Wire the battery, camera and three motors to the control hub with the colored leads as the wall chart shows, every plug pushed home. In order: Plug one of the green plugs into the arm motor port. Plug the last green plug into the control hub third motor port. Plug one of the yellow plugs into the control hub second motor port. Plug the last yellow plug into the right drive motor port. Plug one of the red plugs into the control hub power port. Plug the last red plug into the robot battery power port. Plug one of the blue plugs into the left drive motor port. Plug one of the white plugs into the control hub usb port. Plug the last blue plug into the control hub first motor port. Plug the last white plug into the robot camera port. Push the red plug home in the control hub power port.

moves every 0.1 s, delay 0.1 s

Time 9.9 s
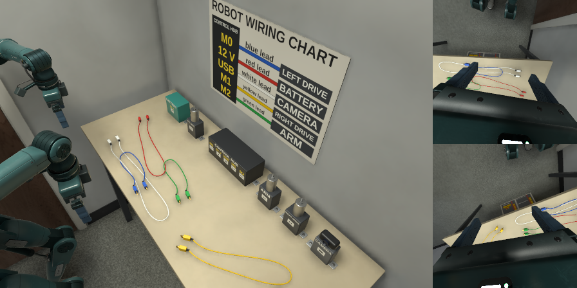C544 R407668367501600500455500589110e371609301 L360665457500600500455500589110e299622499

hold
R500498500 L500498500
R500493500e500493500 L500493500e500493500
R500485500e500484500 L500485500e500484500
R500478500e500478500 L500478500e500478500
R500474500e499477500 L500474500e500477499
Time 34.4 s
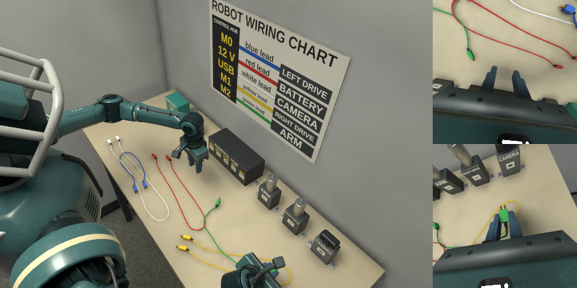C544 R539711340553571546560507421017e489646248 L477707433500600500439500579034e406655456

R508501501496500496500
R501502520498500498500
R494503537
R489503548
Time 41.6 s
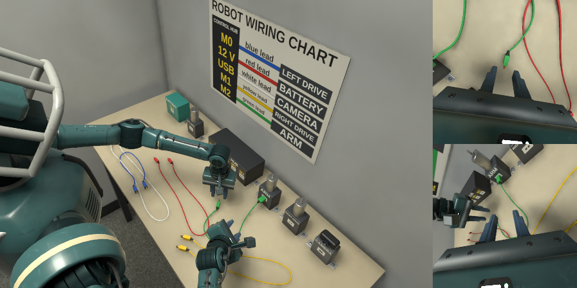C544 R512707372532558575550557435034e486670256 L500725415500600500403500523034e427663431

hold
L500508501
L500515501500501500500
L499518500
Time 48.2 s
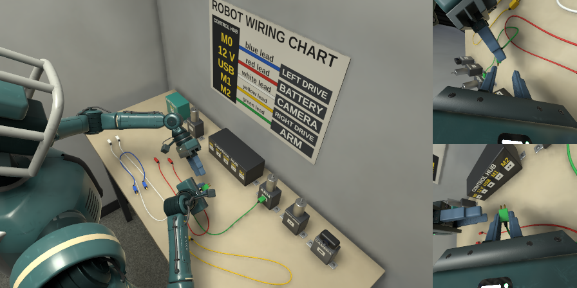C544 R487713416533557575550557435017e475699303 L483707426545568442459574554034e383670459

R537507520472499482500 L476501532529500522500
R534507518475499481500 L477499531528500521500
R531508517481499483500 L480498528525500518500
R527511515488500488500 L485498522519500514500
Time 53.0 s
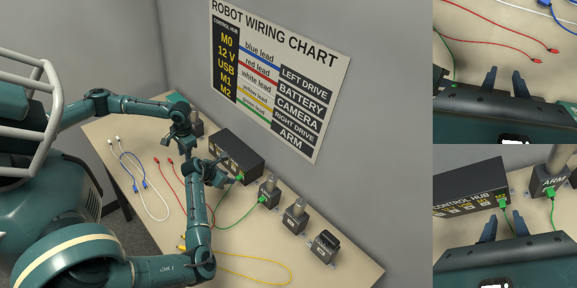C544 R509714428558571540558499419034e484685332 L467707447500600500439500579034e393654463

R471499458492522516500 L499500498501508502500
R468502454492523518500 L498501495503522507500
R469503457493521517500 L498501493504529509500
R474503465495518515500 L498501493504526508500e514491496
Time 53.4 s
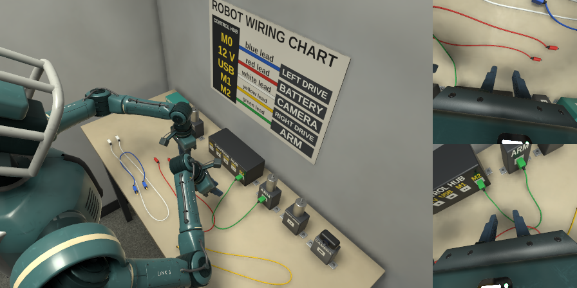C544 R498713412550585518535500406034e480689330 L466707446496600502450496587034e395653462

R478503472497515512500e492508495 L498501496504522506500e511492497
R479503474498514512500e520489489 L498501497504521506500
R475503467498517514500e539476481 L499501495506526506500
R471503459498521517500e537477475 L500501494508532507500
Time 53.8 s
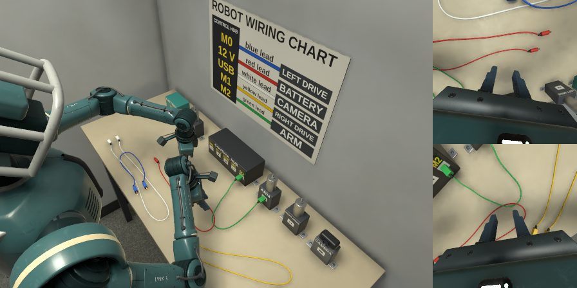C544 R488714399535594505513501401034e480691327 L465707444488599511484487598034e400651460

R467505457500523520500e522489469 L499501493509535507500
R467505460502523520500e514496464 L499500494510535506500
R470509464502518516500e510497463 L500500494511536505500
R475513469501512511500e510494466 L502500494512536503500
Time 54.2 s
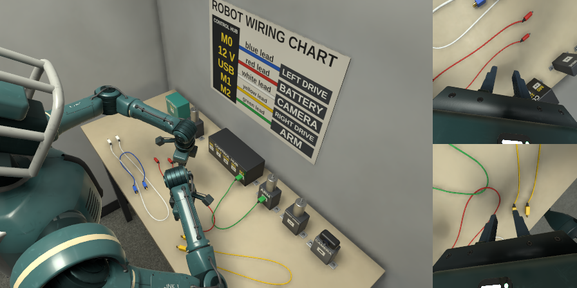C544 R475716382510599499483501402034e491685314 L465708441488595529532476592034e405648459

R479517474501506506500e510491472 L503500493512536502500
R483520478e506494478 L503500493512536501500
R490514486e502498487 L503500492511535499500
L504500492511535497500
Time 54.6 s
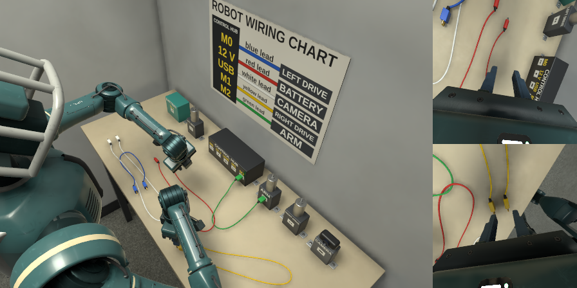C544 R467722372501600500472500404034e495682303 L466708439503589546569465563034e406645459

L505501491511536496500
L505500490511536495500
L505500489510536494500
L504500488509535492500
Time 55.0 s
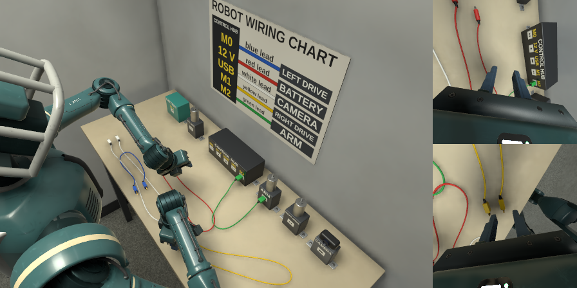C544 R466724369500600500472500404034e495682301 L468708436532580551588455514034e402642462

L504500487508535491500e477494511
L504499486507536491500e473492512
L504499486505533491500e472494511
L502500488503528491500e473497509
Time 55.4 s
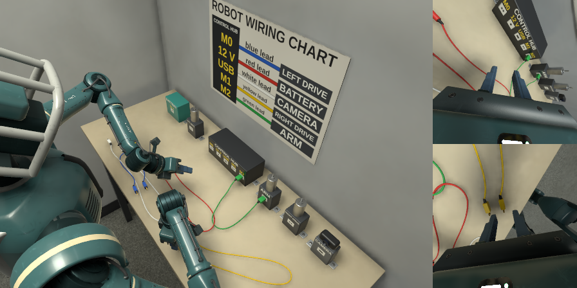C544 R466724369500600500472500404034e495682301 L470708430567567533574447459034e393640466

L501500491502521493500e480500505
L500500494502514496500
L500500497501507498500
hold
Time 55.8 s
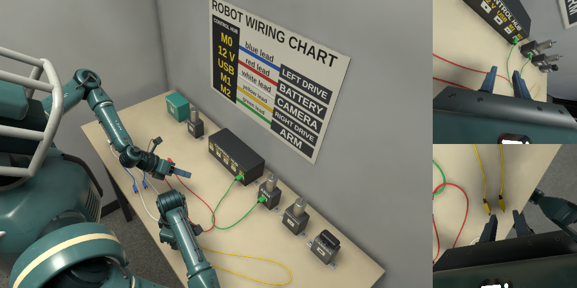C544 R466724369500600500472500404034e495682301 L470708426580559512552443436034e384639469

hold
hold
hold
R500508502500500500488
R499517503
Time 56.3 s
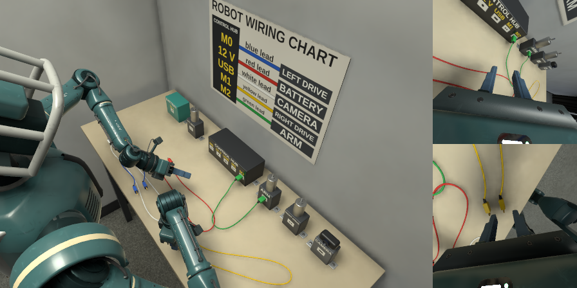C544 R466724369500600500472500404034e495682301 L471708425581558511550443435034e383639469

R499520502
R499518501500501500500
R500516500
R500514501
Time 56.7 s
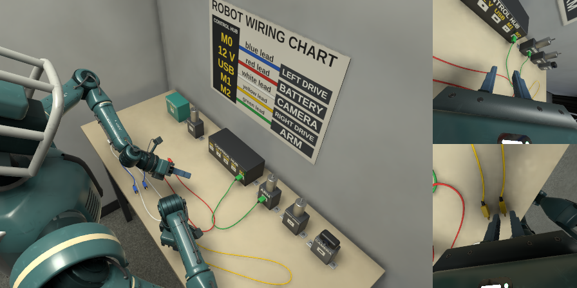C544 R466731370500600500472500404022e493684301 L471708425581558511550442435034e383639469

R500508500
R499503500
hold
R500500500500500500478
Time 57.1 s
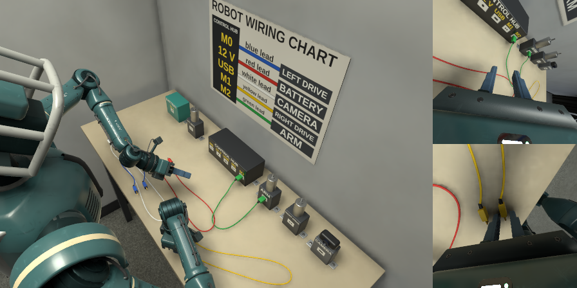C544 R465735370500600500471500404022e492685300 L471708425581558511550442435034e383639469

hold
hold
hold
hold
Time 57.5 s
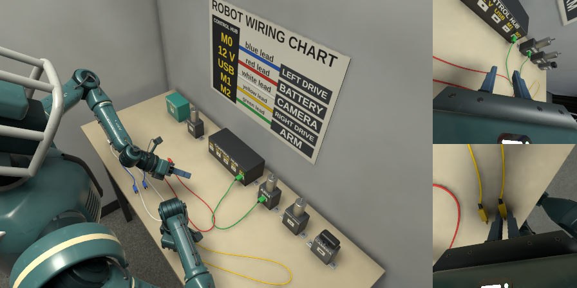C544 R465735370500600500471500404011e492685300 L471708425581558511550442435034e383639469

hold
R498485504
R496471509
R496467513499501500500e509491522
R500472513497505501500e512485525 L500500500
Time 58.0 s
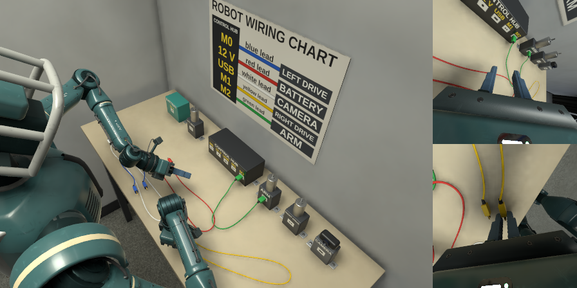C544 R465731371500600500471500404011e493684303 L471708425581558511550443435034e383639469

R504479514493516503500e514480527
R508485514490527505500e515475528
R510492516488532507500e514474525
R512495517488533508500e512475521
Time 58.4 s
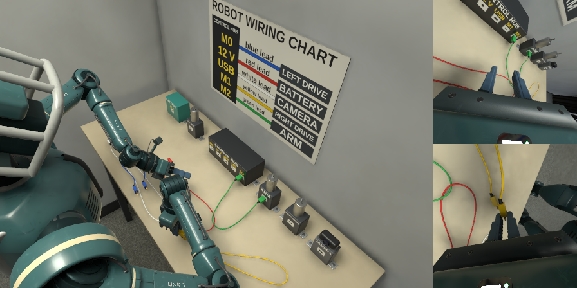C544 R465720377497600494457493410011e499676314 L471708425581558511550443435034e383639469

R512496519490533510500e505485515
R513495520491534511500
R512496520493533512500
R512496521494533513500
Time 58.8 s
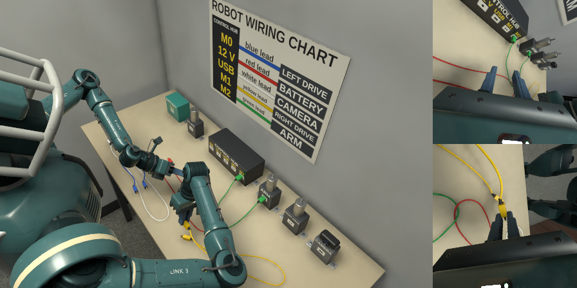C544 R471718385475595483420470448011e501670321 L471708425581558511550443435034e383639469

R512496523496533513500
R513496524497533514500
R513496524499534514500
R513496524501533514500
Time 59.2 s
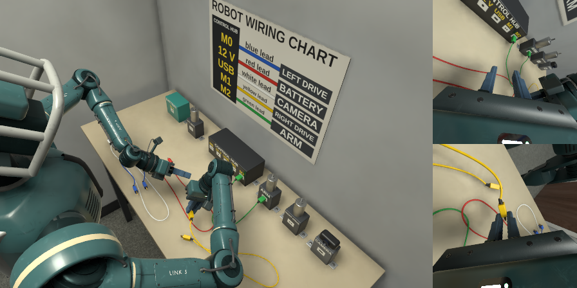C544 R476716395451587495414450491011e499672323 L471708425581558511550442435034e383639469

R515495526503533513500
R516495527504534513500 L501500499
R516495526506534513500 L506500492
R516495526508532512500 L512500484
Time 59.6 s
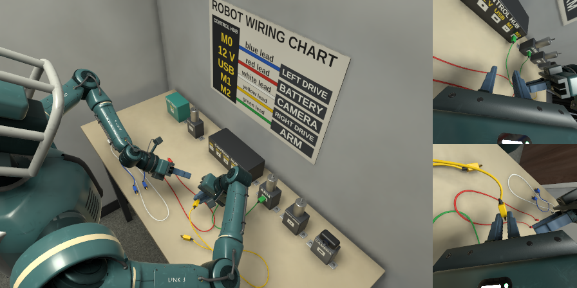C544 R481714404439577520427436524011e497676319 L471708425581558511550442435034e384639469

R516495524508529510500 L516500478
R515495520508525508500 L516500478
R511497514506519505500 L515500479
R507498509504513503500 L514500481
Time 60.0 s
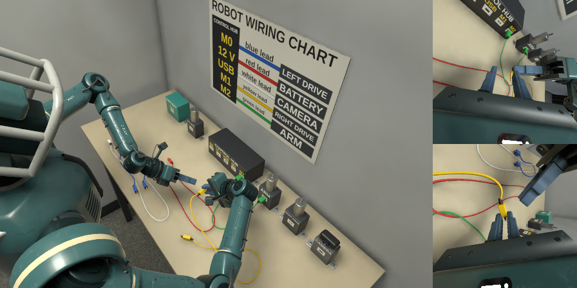C544 R488712414443563553455422543011e494682313 L476708419581558511550443435034e393641466

R503499505 L509500488
hold
R500500501500500500500
L499500500
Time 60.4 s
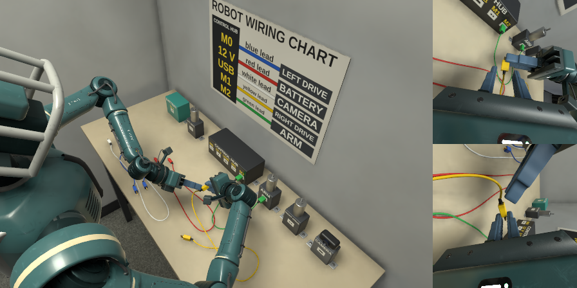C544 R490711418450557565465418546011e493684311 L481708412581558511550443435034e399643463

hold
hold
R499500500 L500500500
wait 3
L505504500500498500500
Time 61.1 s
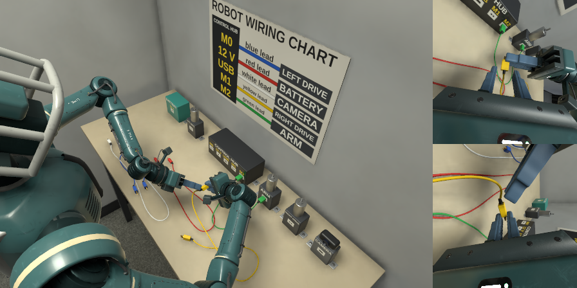C544 R490711418450557565465418546011e493684311 L480708412581558511550443435034e399643463

L510507501500497500500
L512509501
L511507501500499500500e509501495
L509507501
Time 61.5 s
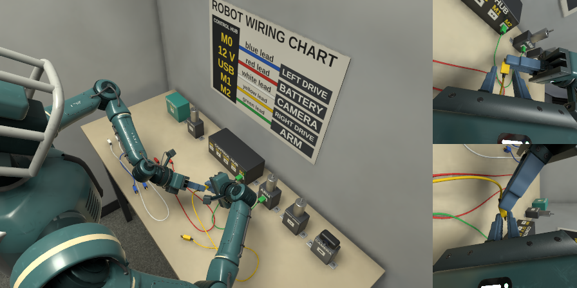C544 R490711418450557565465418546011e493684311 L484711413580558513552443436034e402645461

L509506501
L505505501
hold
L500500500
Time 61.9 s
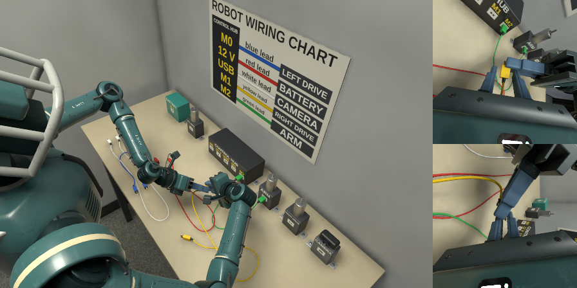C544 R490711418450557565465418546011e493684311 L487713413580558513552443437034e404645460

L500500500500500500466
hold
hold
hold
hold
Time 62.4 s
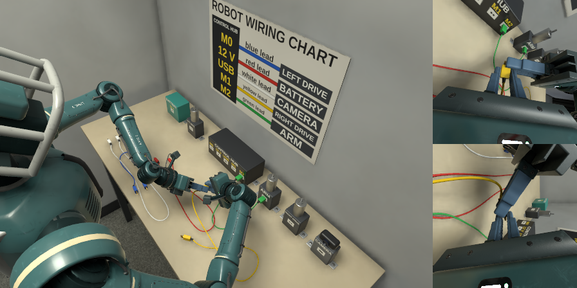C544 R490711418450557565465418546011e493684311 L487713413580558513552443437021e404645460

hold
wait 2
R500500500500500500515
hold
hold
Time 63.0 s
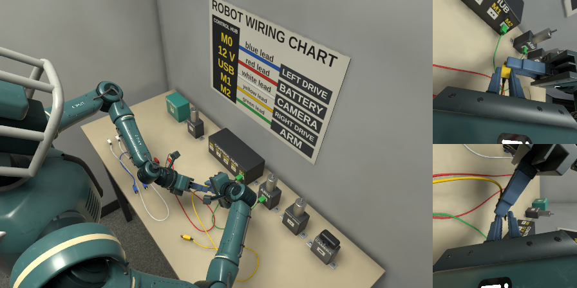C544 R490711418450557565465418546018e493684311 L487713413580558513552443437017e404645460

hold
R504496495
R511489486
R517486477496500497508 L506502508505501505500
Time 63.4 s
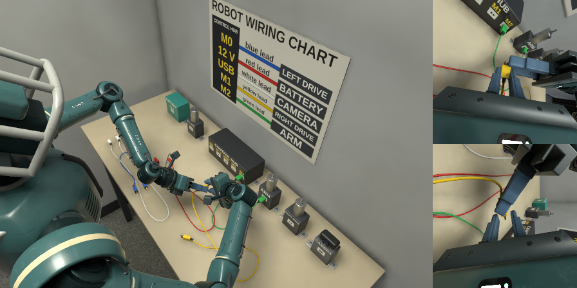C544 R491710416450557565465418546026e493684310 L487713413580558513552443437017e404645460

R520489473489500491500 L517506524514502515500
R521495472481500486500 L525508536522502521500
R523500471475500482500 L527507539526502522500
R523501469471499479500 L524508536525501518500e530489475
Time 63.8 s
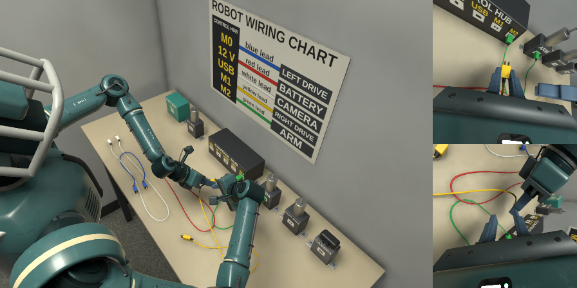C544 R499706405460575553455434560034e499677305 L494715424567570525559470426017e412637456

R524500468470499478500 L521509532521501512500e520506481
R523499470472500479500 L516513527514501507500e508518491
R521499473476500481500 L514515524e501520497
R516499478480500485500 L511519520
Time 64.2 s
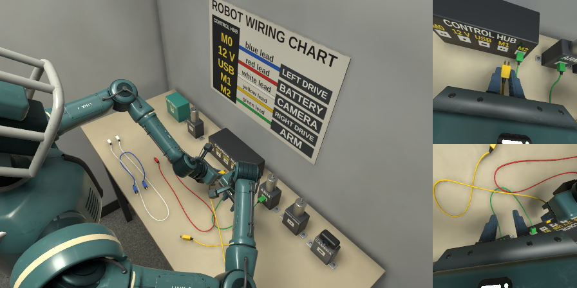C544 R509706393487598517441478578034e505666309 L502720436556571543561500421017e421636448

R511499485486500490500 L510520518
R506499492492500495500 L507516512
L503508506
hold
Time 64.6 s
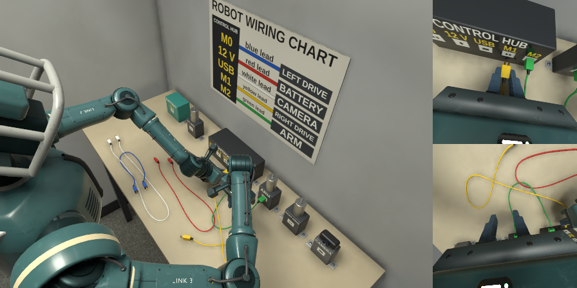C544 R513706387499600500440499580034e507661313 L506727443556571543561500421017e421643447

hold
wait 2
L503500501
L505500503
L506501504
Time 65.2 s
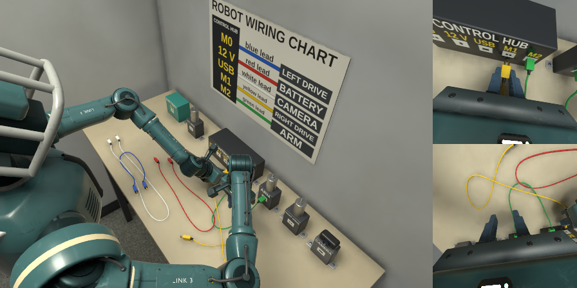C544 R513706388499600500440499580034e507661313 L506727443556571543561499421017e422644447

L505501503
L504501503
L504500503
L505500503
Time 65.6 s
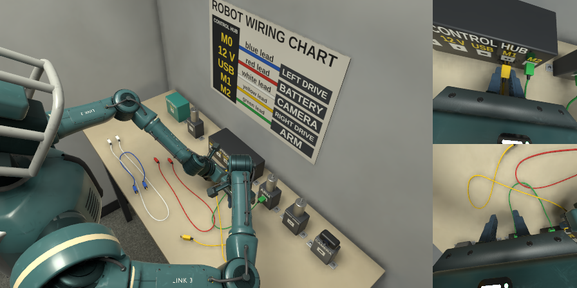C544 R513706388499600500440499580034e507661313 L508727444556571543561499421017e422644446

L505500503
L505500504
L505500505
L507500506
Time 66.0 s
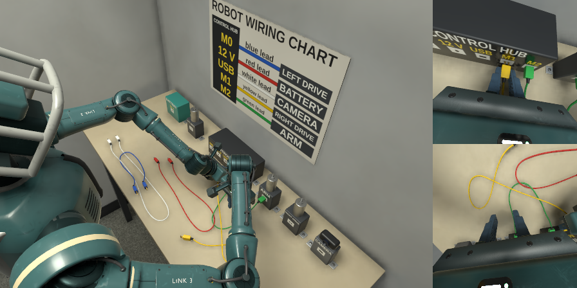C544 R513706387499600500440499580034e507661313 L510727446556571543561499421017e423645445

L507500506501500500500
L508500507
L509500508
L507500506
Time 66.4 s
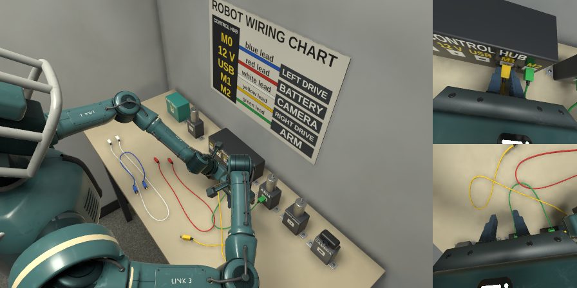C544 R513706387499600500440499580034e507661313 L511727446556571543561500421017e423645444

L502500502
L501500501
L499500500500500500500
L499500499
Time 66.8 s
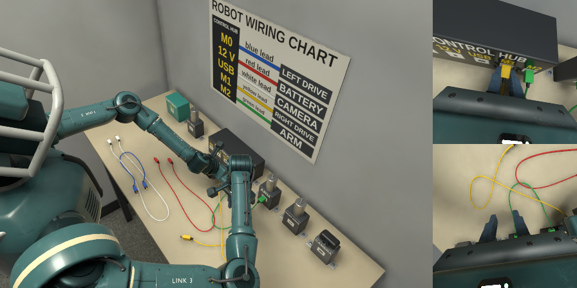C544 R513706387499600500440499580034e507661313 L512727447556571543561500420017e423645444

hold
hold
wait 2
L499500499500500500517
hold
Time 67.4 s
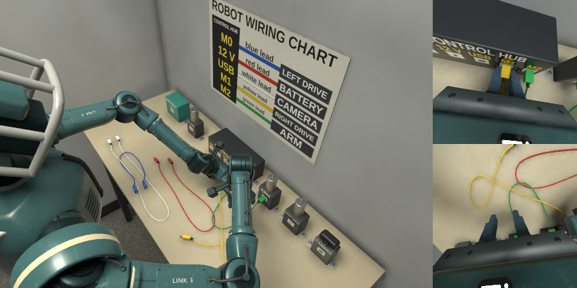C544 R513706388499600500440499580034e507661313 L512727447556571543561500420017e423645444

hold
hold
R496501499500491500500 L496494498
R487503497500477500500 L489483492
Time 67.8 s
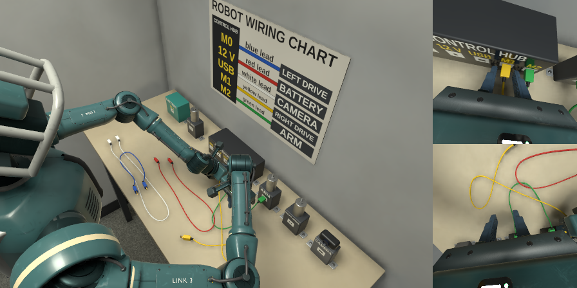C544 R513706388499600500439499579034e507661313 L511727447556571543561500420034e423645444

R480505496500466500500 L483475488
R478506496500462500500 L480474487
R478506496500462500500 L476476488498500500500
R479506496500462501500 L471480487495500498500e483481517
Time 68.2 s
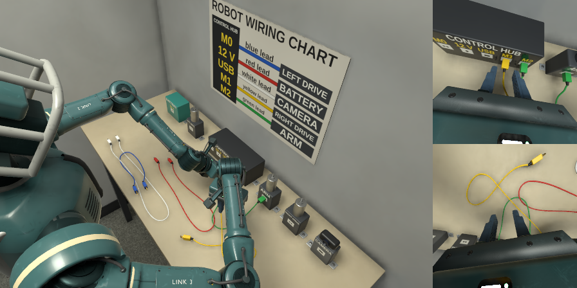C544 R505708386500600500409500542034e507662311 L504717442557571543560500420034e420638449

R479505496500462501500 L465485487489499495500
R479505496500463501500 L460489487483499491500
R478505496500463501500 L456492487479499488500
R478505496500462500500 L453493487479500486500
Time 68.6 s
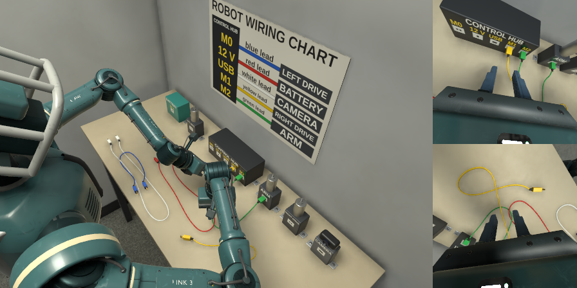C544 R498710384500600500400500496034e507662310 L492712437561572533560484422034e408633459

R478505496500462500500 L454494488481500485500
R479505496500463501500e502497501 L459494489484499486500
R479505496500462501500e502496502 L467496491488499488500
R479505496500462501500 L477497494492500491500
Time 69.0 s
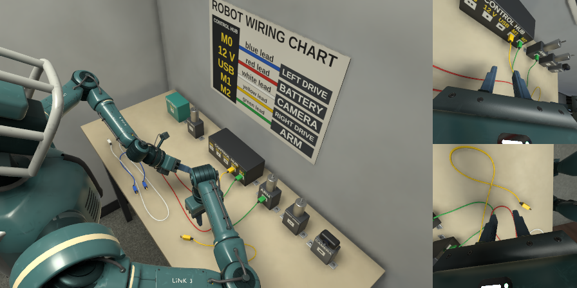C544 R487713383500600500421500439034e507662310 L471708431577563514553450432034e383640469

R478506496500463501500 L487499497495500495500
R478507496500463501500
R479510496500466501500
R479513496500475500500
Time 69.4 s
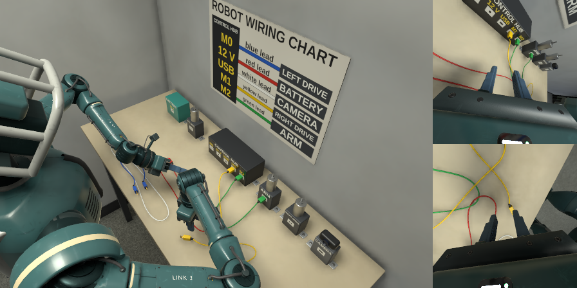C544 R478715381500600499463500407034e507661311 L467708430581558511550442435034e372644470

R478518496500484500500 L500500500
R477521496
R482518497
R491509498
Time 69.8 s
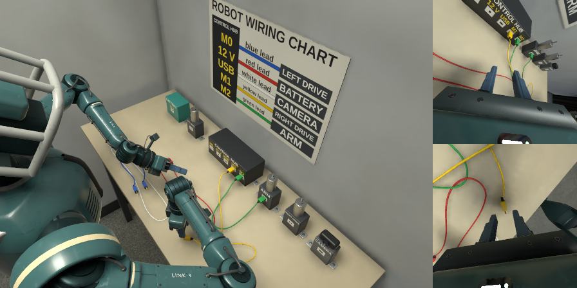C544 R469723379501600499482499402034e505665313 L467708430581558511550443435034e372644470

hold
R500500500
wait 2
R500508502
R500516503
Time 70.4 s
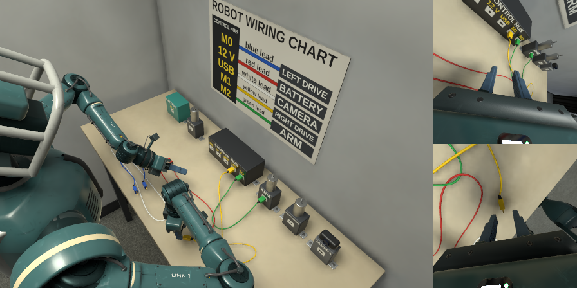C544 R468724379500600499482499402034e505666314 L467708430581558511550443435034e372644470

R500519503
R500517502
R500515501
R500514500
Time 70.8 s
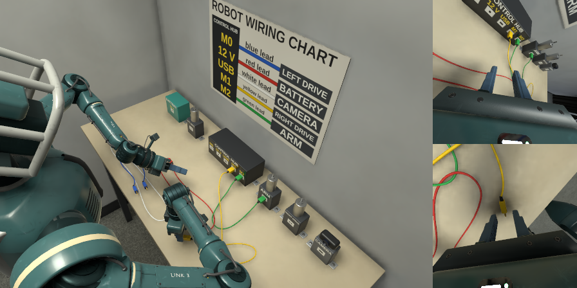C544 R468731380500600499482499402034e503669314 L467708430581558511550443435034e372644470

hold
R500503500
R500500500
R500500500500500500466
hold
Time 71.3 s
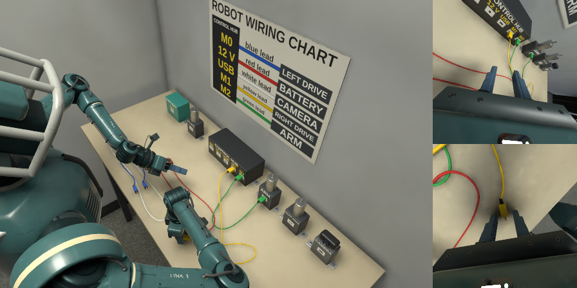C544 R468735380500600499482499402034e502671314 L467708430581558511550443435034e372644470

hold
hold
hold
hold
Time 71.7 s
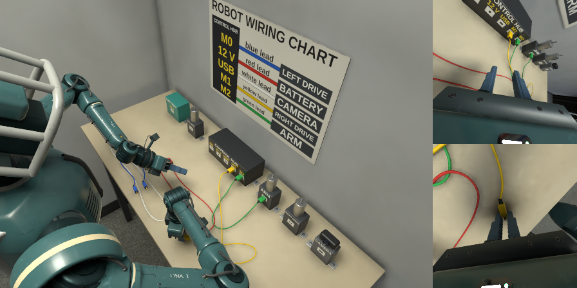C544 R468735380500600499482499402012e502671314 L467708430581558511550443435034e372644470

hold
hold
R497485504
R495470509500501500500
R496466512499503500500
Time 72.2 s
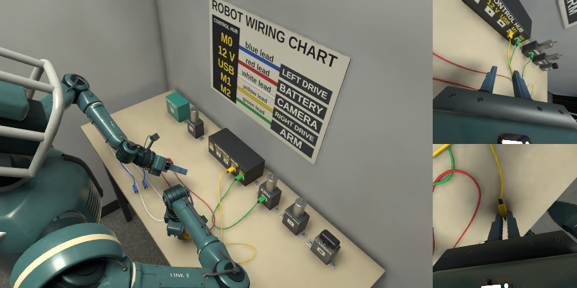C544 R467731381500600500482500402011e502670315 L467708430581558511550443435034e372644470

R500472512497507501500
R504480511493518503500
R507486511489528504500
R509492512487533506500e496498518
